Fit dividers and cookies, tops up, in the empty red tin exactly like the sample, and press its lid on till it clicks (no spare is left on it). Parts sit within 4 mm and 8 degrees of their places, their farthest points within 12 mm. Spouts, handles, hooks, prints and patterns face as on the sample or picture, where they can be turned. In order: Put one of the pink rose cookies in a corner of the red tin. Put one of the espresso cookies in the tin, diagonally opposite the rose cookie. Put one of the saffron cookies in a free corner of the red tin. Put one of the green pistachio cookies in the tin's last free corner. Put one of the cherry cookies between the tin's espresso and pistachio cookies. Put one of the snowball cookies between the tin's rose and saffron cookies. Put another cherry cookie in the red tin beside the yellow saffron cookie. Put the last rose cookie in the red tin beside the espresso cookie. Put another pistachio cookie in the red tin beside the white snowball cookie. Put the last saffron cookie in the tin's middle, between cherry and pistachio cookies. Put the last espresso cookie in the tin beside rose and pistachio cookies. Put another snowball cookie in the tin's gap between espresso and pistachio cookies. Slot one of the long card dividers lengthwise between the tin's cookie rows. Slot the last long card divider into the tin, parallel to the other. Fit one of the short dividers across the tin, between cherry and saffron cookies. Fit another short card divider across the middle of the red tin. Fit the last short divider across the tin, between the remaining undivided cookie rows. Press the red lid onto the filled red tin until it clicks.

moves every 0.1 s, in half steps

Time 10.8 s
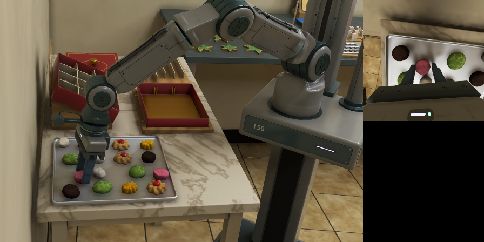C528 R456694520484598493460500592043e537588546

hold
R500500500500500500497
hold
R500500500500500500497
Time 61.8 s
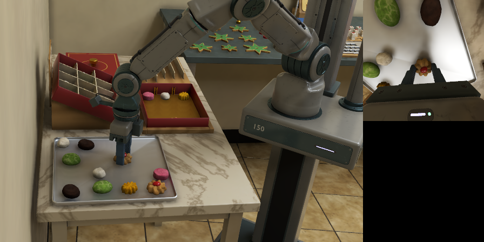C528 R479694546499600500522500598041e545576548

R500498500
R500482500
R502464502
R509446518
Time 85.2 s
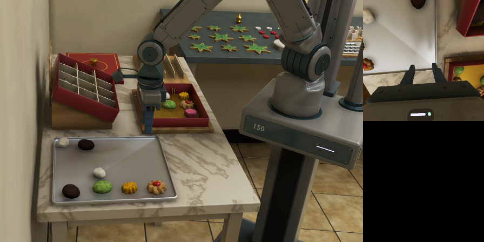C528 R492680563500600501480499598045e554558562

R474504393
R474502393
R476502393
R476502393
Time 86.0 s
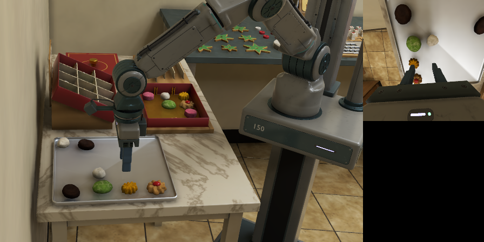C528 R482681517500600501480499598045e553575542

R491502458
R493500480
hold
R500498498
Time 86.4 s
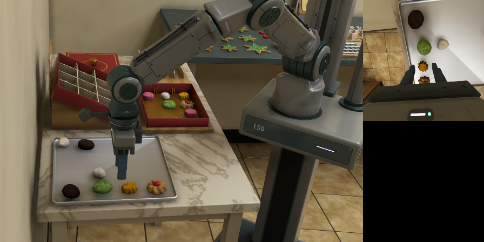C528 R481681511500600500480500598045e552578539

hold
R500500500
hold
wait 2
R512508502
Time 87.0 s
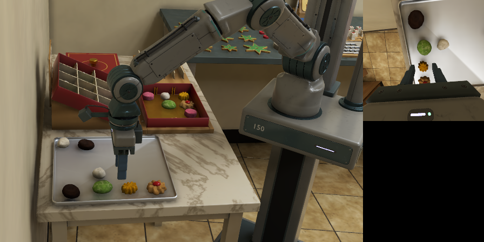C528 R481681511500600500480500598045e552578539

R524522501
R530540501
R526552501500500500497
R514548502e500518486
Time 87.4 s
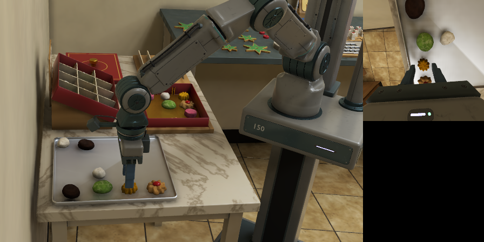C528 R486689512500600500480500598042e553579538

R506534502500500500497e498516490
R502520502e496510496
R500508500498500500497e498504498
hold
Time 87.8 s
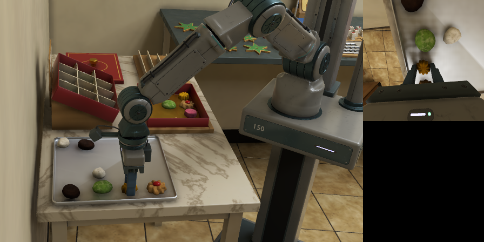C528 R487694512500600500480500598036e552581536

R500500500500500500497
hold
R500500500500500500497
hold
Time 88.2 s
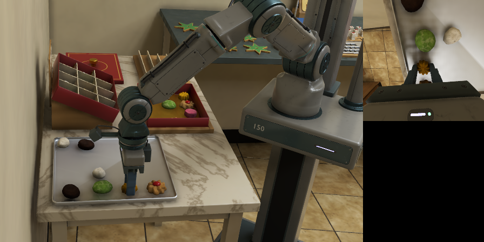C528 R487694512500600500480500598032e552582536

R500496500
R500482500
R500464504
R505444520
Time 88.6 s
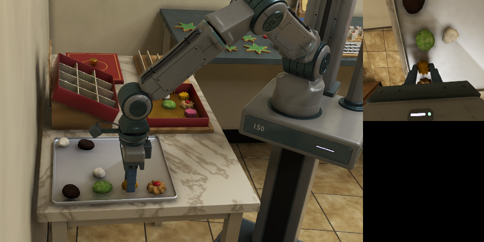C528 R487690512500600499480501598031e553579537

R509438542
R516450567
R521472589
R523490601
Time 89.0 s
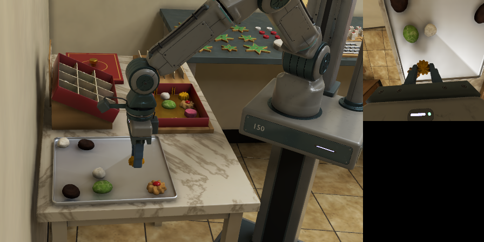C528 R490680525499600499480501598031e557568545

R525498603
R525500603
R525498603
R525498603
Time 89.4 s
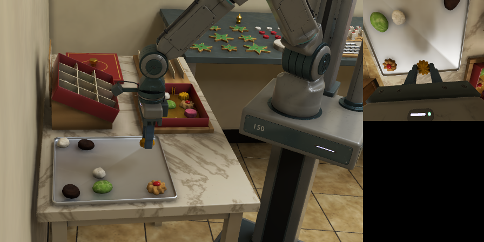C528 R495680548499600499480501598031e558559556

R525500601
R523500601
R523500601
R523500601
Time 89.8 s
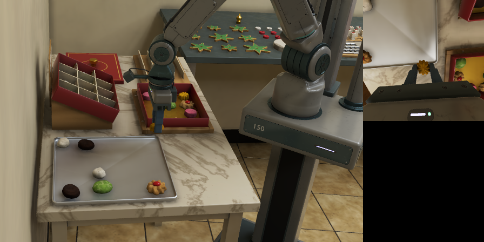C528 R501680570499600499480501598031e557553567

R525500601
R525500601
R523500601e496488546
R523498601e496492546
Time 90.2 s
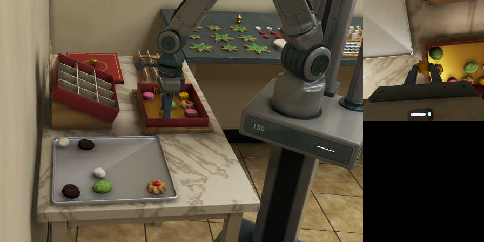C528 R506680592499600499480500598031e556550579

R523500599
R523500595
R521500583
R514500558
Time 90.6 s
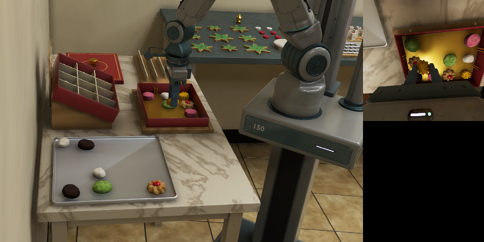C528 R511680612499600500480500598031e555548589

R507500536
R505500516
R502500506
R500500502
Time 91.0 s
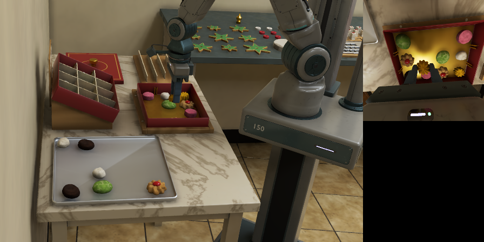C528 R512680617500600500480500598031e555548592

hold
hold
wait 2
R498514502
R496532506
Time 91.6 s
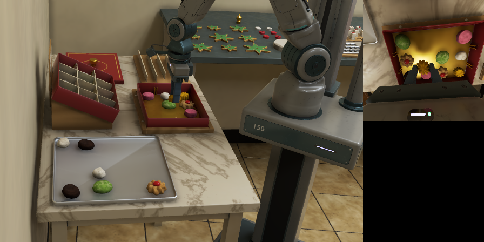C528 R512681617500600500480500598031e554549592

R496546506
R498552502
R500546500
R500534500
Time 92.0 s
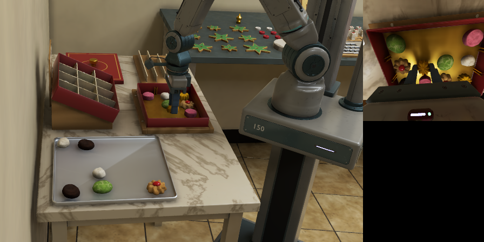C528 R511692618500600500480500598031e545555595

R500520500
R500510500
hold
hold
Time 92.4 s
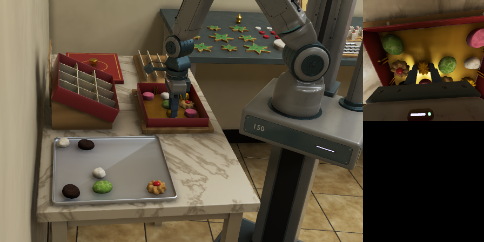C528 R511694618500600500480500598031e543556596

R500500500500500500509
R500496500
R500484500
R500466500
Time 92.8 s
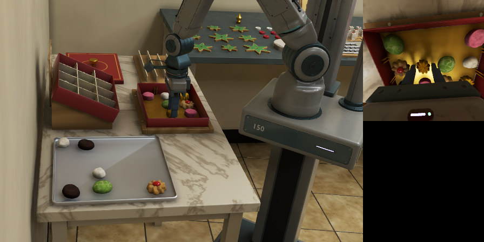C528 R511692618500600500480500598040e544555596

R500440496
R496422488
R483428463
R468448435
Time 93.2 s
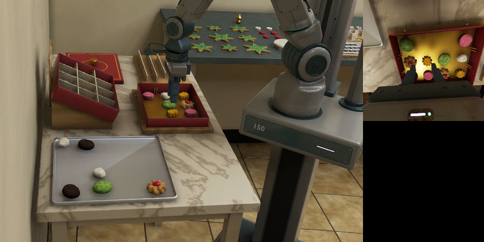C528 R509677612499600500480500598040e555548590

R457472417500502500500
R451490410500502500505
R445500412500502500500
R439502414500502500500e478528445
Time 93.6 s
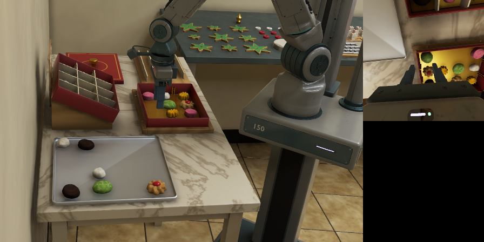C528 R498675594500600500482500598045e556550580

R433500418500504500500
R429500422
R424500428500504500500
R418502433
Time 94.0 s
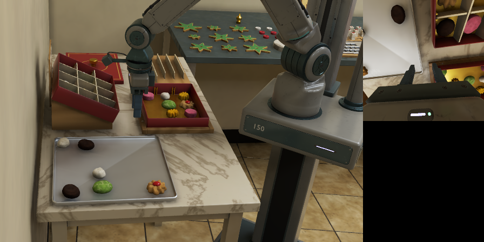C528 R482675577500600500485500599045e550558570

R414502439498502502500
R412500443498502502500
R408498447
R406500451500502500500
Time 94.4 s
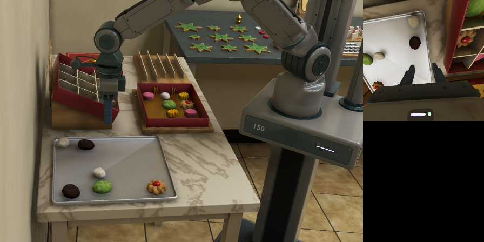C528 R463675565500600500486500599045e540569564

R411502457
R421502465
R441500476
R461498485
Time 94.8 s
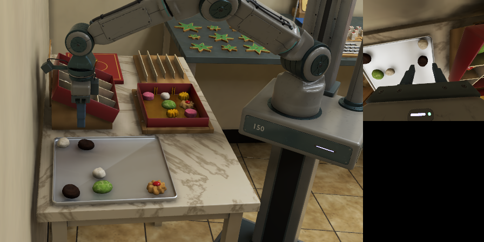C528 R448675558500600500486500599045e530583562

R480498495
hold
R498500498
R500500498
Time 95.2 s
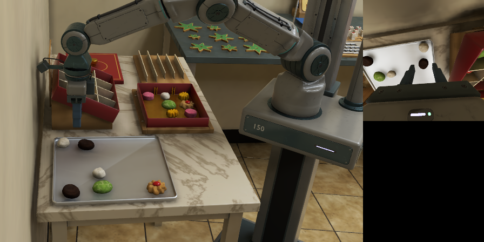C528 R446675558500600500486500599045e529585563

hold
hold
hold
R506510500
R514524502
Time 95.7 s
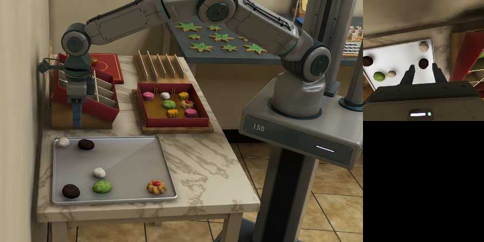C528 R447676558500600500486500599045e529585563

R524542501
R528554501
R522560501
R514558502e496520488
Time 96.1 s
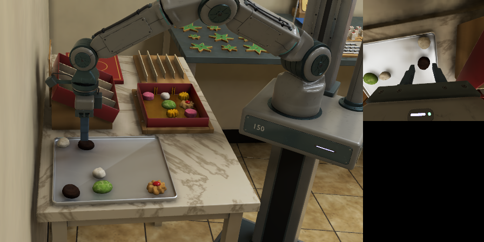C528 R452687558500600500486500599045e529586561

R506546502
R502530500500500500497
R500514500500500500496
R500506500500500500497
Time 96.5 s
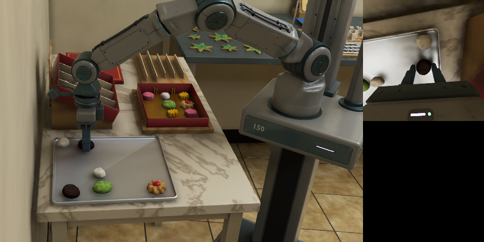C528 R452694558500600500486500599041e528589560

hold
R500500500500500500497
hold
hold
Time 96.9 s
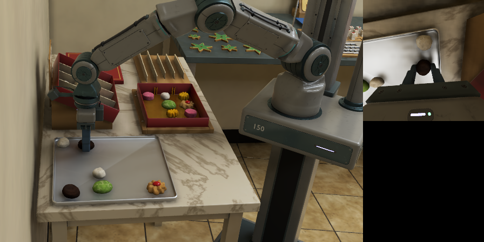C528 R452694558500600500486500599037e528589560

R500484502500500500497
R500464502
R504438502
R510420502
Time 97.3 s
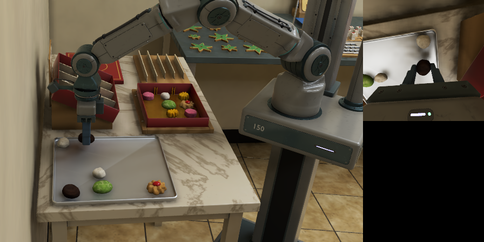C528 R453687559500600500486500599037e530585560

R528412507
R549418514
R573440524
R589466529500500500500
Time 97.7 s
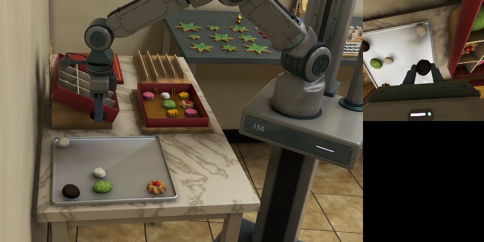C528 R462671561500600500486500599037e540570562

R597488535
R597498541
R592504553
R584506561e543458527
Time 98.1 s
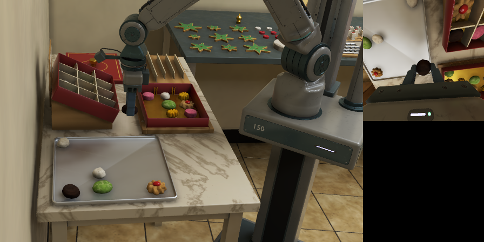C528 R483669570499600500486500599037e553556567

R572508574e531468531
R561512580
R545514591
R531516597
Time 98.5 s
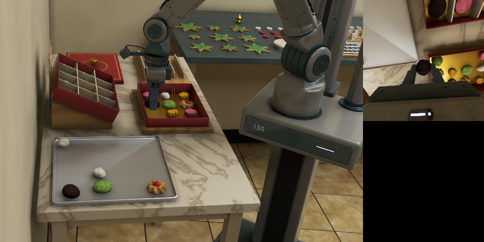C528 R496672587499600500486500599037e557551575

R515518600
R503520602500498500500
R493520602
R485520601
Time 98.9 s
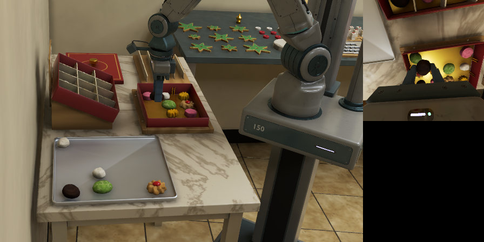C528 R498676609499600499485500599037e552551586

R481518593
R483518583
R488512560
R491506536
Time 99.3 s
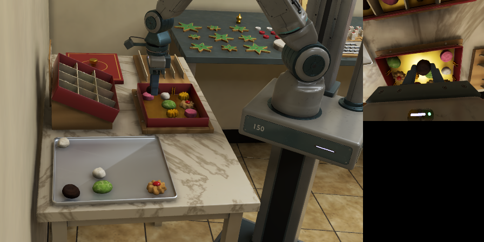C528 R494680627500600499485501599037e544556594

R495504516
R498502506
hold
R500498502
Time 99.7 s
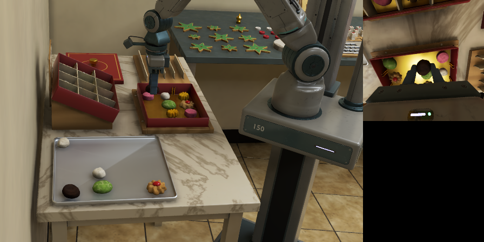C528 R494680629499600500485500599037e543556596

hold
hold
hold
R498516502
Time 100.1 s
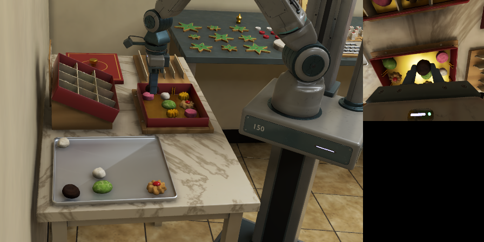C528 R494680629499600500485500599037e543556596

R496534504
R496548504
R500550502
R502544502502500500500
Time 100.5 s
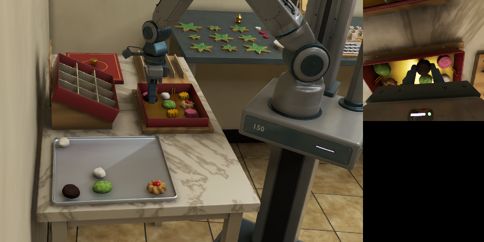C528 R493690630499600500485500599037e538561598

R500534500
R500520498
R500510500
hold
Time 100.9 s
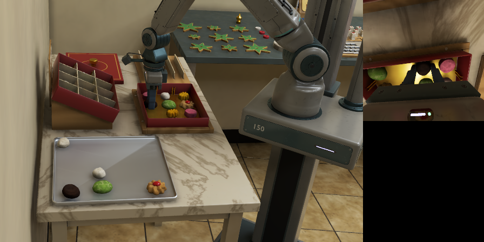C528 R493694630500600501485499599037e535564598

hold
hold
R500500498500500500507
R500496500
R500482500
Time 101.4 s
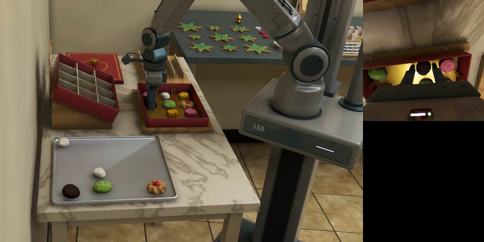C528 R493694630500600501485499599044e535564598

R500464498
R500440490
R497424478e543462469
R494440442e539472455
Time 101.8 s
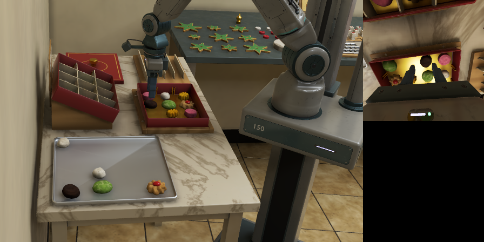C528 R493680627499600501485499599044e542558594

R489470410e526486445
R482490393
R480498393500500500497
R480502393498500500496
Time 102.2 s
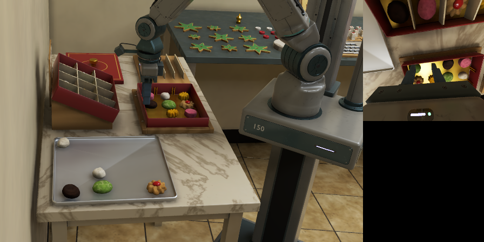C528 R489678604499600501485499599040e546556582

R478502393
R472502393500500500500
R472502393
R470502395
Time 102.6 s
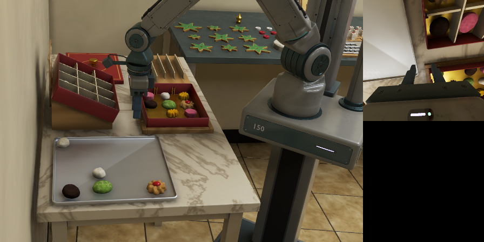C528 R483679581500600500485499599040e547559571

R469504397
R465504395
R463504395
R461504397e490544446
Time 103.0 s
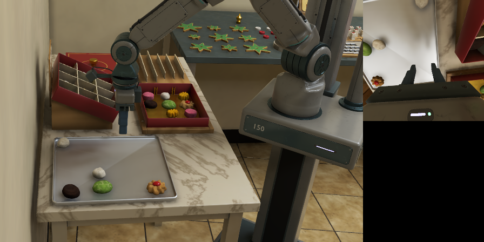C528 R476679558500600500485500599040e546566560

R459506399
R459506397
R457506399
R457506405
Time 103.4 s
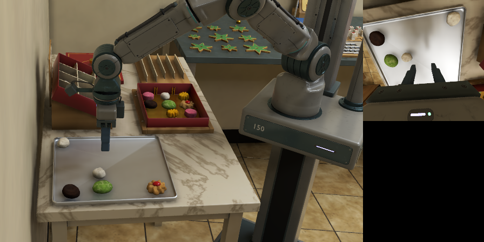C528 R466681536500600500485500599040e543577550

R461506415
R472504439
R481502461
R489500482
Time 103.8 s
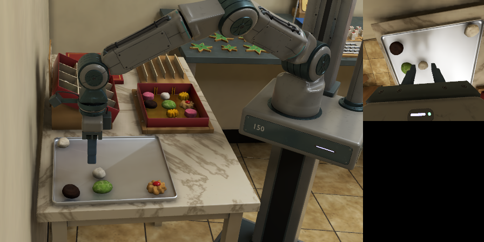C528 R461681524500600500485500599040e539586546

R496500494
R500500500
hold
hold
R510508502
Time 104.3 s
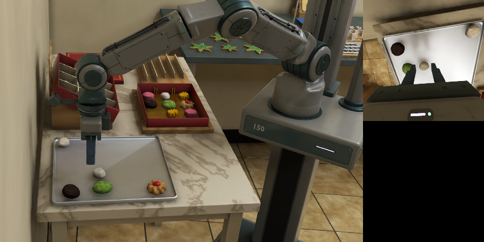C528 R461682524500600500485500599040e539587545

R522520503
R528540503
R524552503
R514548502
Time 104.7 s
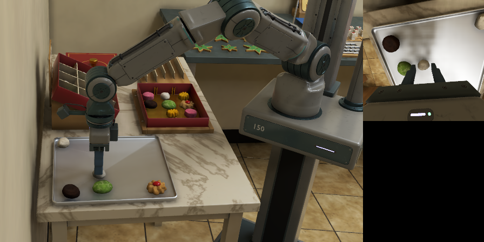C528 R466690525500600500485500599040e540587544

R506534502500500500497
R500518502
R500508500500500500497
hold
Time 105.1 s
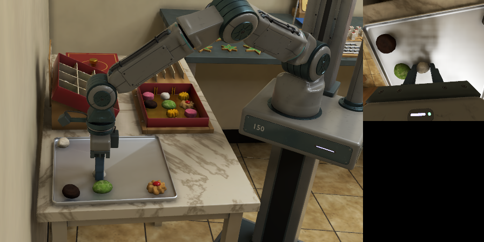C528 R466694525500600500486500599034e539589543

R500500500500500500497
hold
hold
R500500500
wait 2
R500482500
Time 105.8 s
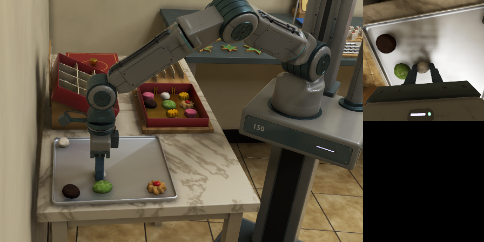C528 R466694525500600500486500599033e539589543

R502462504
R509440522
R516434546
R525450575e525438529
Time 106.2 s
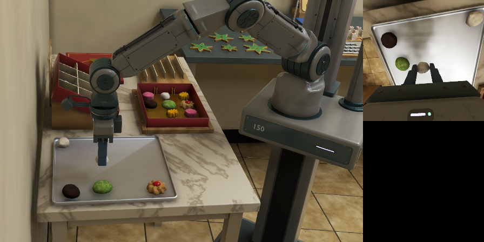C528 R468683530499600500485500599033e543580547

R533476597
R538492607
R538496609
R536500609
